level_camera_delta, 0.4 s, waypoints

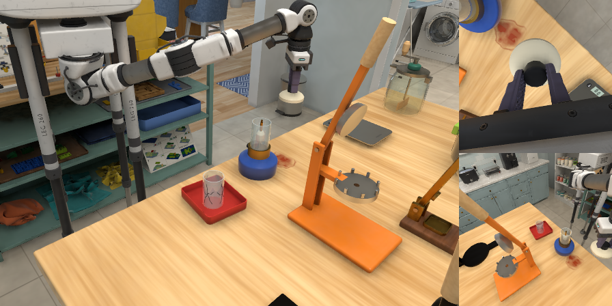R 221 430 1111, 1 100 2, -8 -2 100, 30. Camera 1565, 2 53 85, 100 -4 0

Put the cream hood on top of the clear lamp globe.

R427487405499495500490
